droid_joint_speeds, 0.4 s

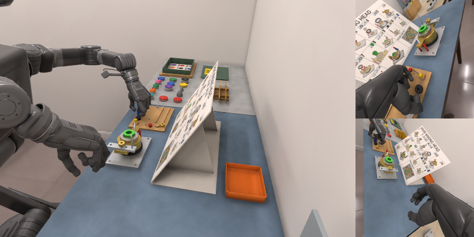R joints 116 80 -86 121 98 -70 9, 430 -287 163, 0 0 -100, 82 57 0, 23, tips 15 28 124, 24 66 126, 6 66 125, -10 40 66, -21 39 59. L joints 77 63 -67 115 83 -60 0, 475 198 30, 0 0 -100, -64 77 0, 23, tips 16 -20 107, 17 -73 107, 6 -44 75, -10 -40 66, -21 -39 60. Torso joints 192. Base. Camera 619 -703 533, 2 87 -50, 100 -1 3

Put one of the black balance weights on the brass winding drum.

[0.00, 0.00, 0.00, 0.00, 0.00, 0.00, 0.00, 0.76, 0.000, 0.000, 0.000, 0.000, 0.000, 0.000, 0.000, 0.000, 0.000, 0.000, 0.000, 0.000, 0.000, 0.000, 0.000, 0.00, 0.01, -0.12, 0.00, -0.05, 0.11, 0.00, 0.76, 0.000, 0.000, 0.000, 0.000, 0.000, 0.000, 0.000, 0.000, 0.000, 0.000, 0.000, 0.000, 0.000, 0.000, 0.000, -0.001, 0.000, 0.000, 0.000]
